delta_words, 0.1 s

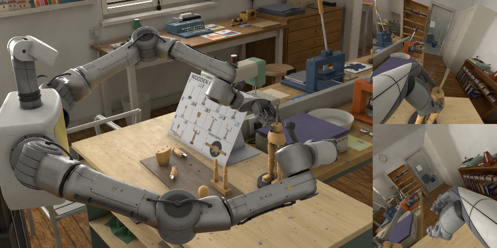R 351 658 1288, 0 39 92, 100 0 0, 39, tips 14 23 134, 26 78 136, 7 78 135, -11 43 71. L 275 699 1538, 53 65 -55, -71 -1 -70, 21, tips 14 -25 134, 17 -76 135, 7 -48 71, -11 -46 63. Base. Camera 939, -2 40 91, 100 5 0

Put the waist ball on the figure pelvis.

R right 0t500500500i500501499r500500500 L right 1 down 2 away 1 tipaway 0 close 15t498494499i501506499m500500500r500500499 B500500500
